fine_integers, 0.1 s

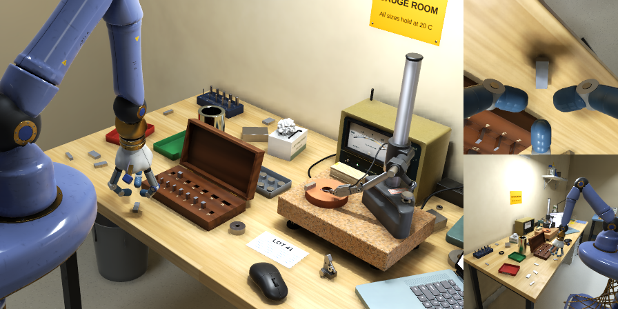R 397 70 46, 11 10 -99, -22 97 7, 25, tips 0 -21 132, 18 10 132, -17 10 132. Base. Camera -467 -1067 942, 64 60 -48, 70 -71 3
39708,6968,4638,-3255,30028,1335,2475,0,-2056,13238,1786,997,13220,-1722,1038,13236,0,0,0

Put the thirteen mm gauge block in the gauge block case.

39311,6697,6503,-2971,31225,74,2427,0,-2050,13238,1684,997,13220,-1714,1018,13239,-6,-23,-1
